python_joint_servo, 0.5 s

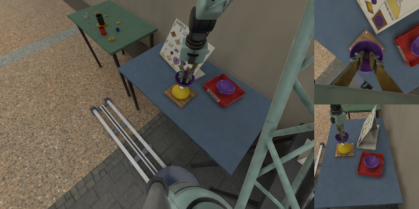R joints -48 35 112 0 33 -170, 502 517 171, 0 0 -100, 61 -80 0, 24. Torso joints 147. Camera 25 258 758, 33 35 -88, 73 -68 0
arm.servo_j([-0.830, 0.611, 1.962, 0.001, 0.571, -2.964])
arm.gripper.move(0.024)
torso.move(0.147)

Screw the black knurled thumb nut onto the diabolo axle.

arm.servo_j([-0.831, 0.616, 1.965, -0.001, 0.561, -2.961])
arm.gripper.move(0.000)
